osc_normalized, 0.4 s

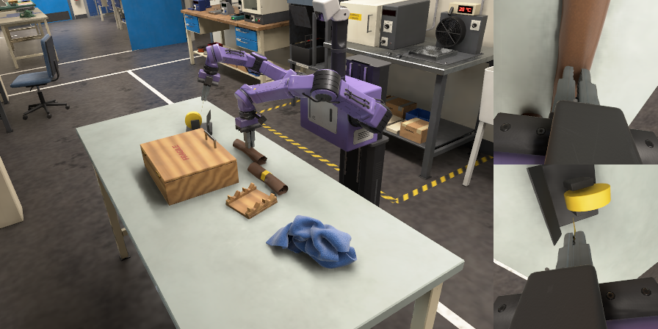R 499 -408 1039, 32 -13 -94, 86 -37 34, 1. L 460 -49 926, 0 0 -100, -100 -4 0, 8. Base. Camera 1118 1264 1644, -38 -79 -48, -88 47 -8

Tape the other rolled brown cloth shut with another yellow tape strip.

[0.000, 0.000, 0.000, 0.000, 0.000, 0.000, 1.00, 0.046, -0.001, 0.000, 0.000, 0.000, 0.000, 0.80, 0.000, 0.000, 0.000]
